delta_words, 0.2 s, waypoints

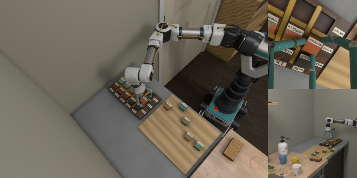R -58 1097 536, 13 99 -2, 66 -10 -74, 40, tips 0 -23 198, 24 13 199, -24 14 199. Base. Camera 1145, -10 87 49, 99 11 0

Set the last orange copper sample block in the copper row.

R right 4 down 8 tipleft 5 close 15t500503499i485496496m516496496 B500500500
